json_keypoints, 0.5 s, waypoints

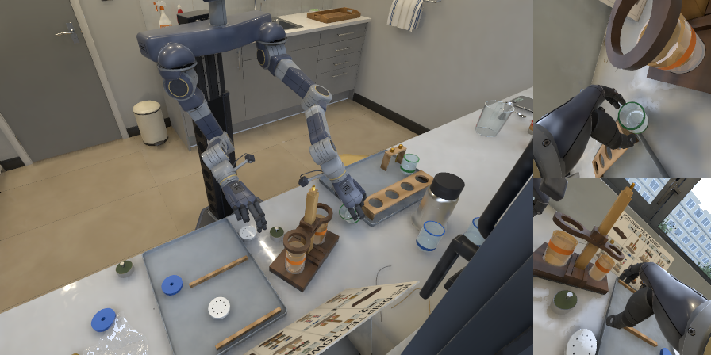R 542 -278 120, 42 -5 -91, 90 -11 42, 78, tips 15 0 125, 24 93 125, 7 93 125, -9 40 66, -21 39 59. L 682 27 81, -1 48 -88, -95 27 16, 62, tips 15 -8 125, 24 -85 126, 6 -85 125, -10 -40 66, -21 -40 59. Base. Camera 1023 -638 800, -58 50 -64, 66 75 -1
{"right": {"points": [492.2, -272.4, 228.8, 498.1, -272.9, 99.4, 586.0, -283.9, 140.2], "thumb": [15.4, 0.2, 124.6], "index": [24.1, 92.6, 125.2], "middle": [6.6, 92.9, 125.2], "ring": [-9.5, 39.9, 65.7], "little": [-21.4, 38.6, 59.1]}, "left": {"points": [683.4, -30.2, 186.6, 643.2, 38.6, 88.0, 721.2, 16.3, 74.8], "thumb": [15.0, -7.6, 124.5], "index": [23.9, -84.6, 125.6], "middle": [6.3, -85.1, 125.2], "ring": [-9.6, -39.9, 66.0], "little": [-20.8, -39.5, 59.4]}, "base": [0.0, 0.0, 0.000]}

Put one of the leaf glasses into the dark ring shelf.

{"right": {"points": [492.1, -272.5, 228.8, 498.0, -272.9, 99.4, 586.1, -283.9, 140.3], "thumb": [15.5, 0.3, 124.6], "index": [24.1, 92.7, 125.2], "middle": [6.6, 93.0, 125.2], "ring": [-9.5, 39.9, 65.8], "little": [-21.3, 38.6, 59.2]}, "left": {"points": [682.8, -30.9, 164.4, 654.8, 34.5, 63.7, 708.7, 19.0, 54.7], "thumb": [15.6, -22.3, 123.1], "index": [23.0, -74.7, 124.6], "middle": [6.3, -74.3, 123.7], "ring": [-9.6, -39.9, 64.0], "little": [-20.8, -39.5, 57.4]}, "base": [0.2, -0.1, 0.000]}
